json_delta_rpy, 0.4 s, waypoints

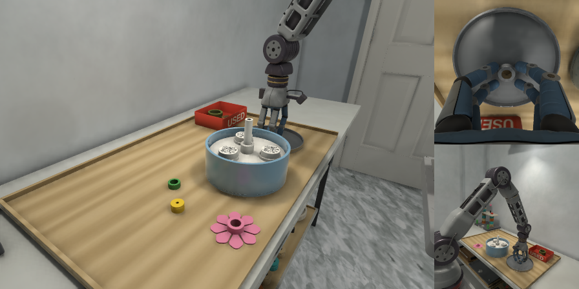R 787 -85 37, -1 0 -100, 0 100 0, 27, tips 18 -21 147, 18 22 146, -18 22 146, -18 -22 146. Base. Camera 509 640 362, 50 -75 -44, -83 -56 1

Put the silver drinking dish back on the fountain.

{"arm": {"position": {"x": -0.1, "y": 0.8, "z": -6.6}, "rotation": {"roll": 0.0, "pitch": -0.1, "yaw": 0.0}, "grip": 0.11, "thumb": {"thumb_x": 0.0, "thumb_y": 7.8, "thumb_z": 0.0}, "index": {"index_x": 0.0, "index_y": -6.2, "index_z": 0.0}, "middle": {"middle_x": 0.0, "middle_y": -6.2, "middle_z": 0.0}, "ring": {"ring_x": 0.0, "ring_y": 6.2, "ring_z": 0.0}}}
